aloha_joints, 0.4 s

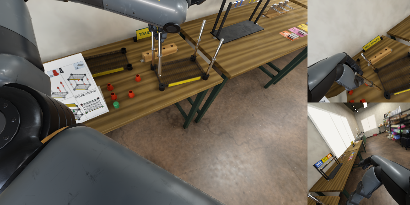R joints -9 41 47 131 -115 76 -114, 466 -345 411, 59 61 -53, 72 -70 0, 96, tips 17 -13 122, 29 106 123, 6 107 125, -18 107 121. L joints 101 76 -99 122 70 -90 122, 576 251 313, 3 -1 -100, -56 -83 -1, 6, tips 16 -35 123, 24 -56 125, 6 -58 124, -13 -42 57. Torso joints 752. Base. Camera 111 32 642, 47 25 -85, 47 -88 0
[1.769, 1.333, -1.722, 2.124, 1.223, -1.577, 2.131, 0.06, 0.016, -0.035, 0.123, 0.024, -0.056, 0.125, 0.006, -0.058, 0.124, -0.013, -0.042, 0.057, -0.157, 0.720, 0.823, 2.295, -2.002, 1.324, -1.986, 1.00, 0.017, -0.013, 0.122, 0.029, 0.106, 0.123, 0.006, 0.107, 0.125, -0.018, 0.107, 0.121, 0.752, 0.000, 0.000, 0.000]

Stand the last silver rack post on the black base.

[1.746, 1.087, -1.708, 1.911, 1.441, -1.785, 2.579, 0.00, 0.020, -0.058, 0.114, 0.023, -0.042, 0.119, 0.006, -0.047, 0.118, -0.013, -0.041, 0.057, -0.156, 0.722, 0.826, 2.296, -1.999, 1.327, -1.984, 1.00, 0.017, -0.013, 0.122, 0.029, 0.106, 0.124, 0.006, 0.107, 0.125, -0.018, 0.107, 0.121, 0.751, 0.000, 0.000, 0.000]
